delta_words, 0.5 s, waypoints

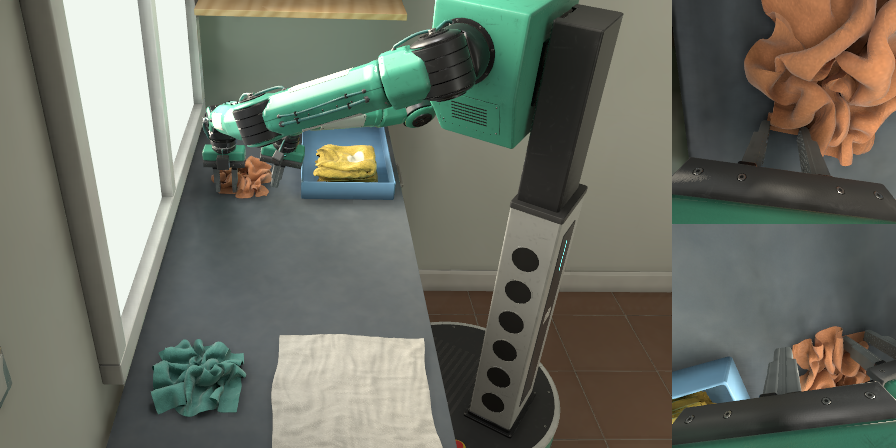R -132 941 1612, -22 97 11, -98 -21 -4, 0. L -271 984 1648, 0 100 -1, 100 0 2, 34. Base. Camera 1782, 2 55 83, 100 -3 0

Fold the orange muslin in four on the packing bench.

R right 0 L down 7 tipaway 0 close 4 B500500500
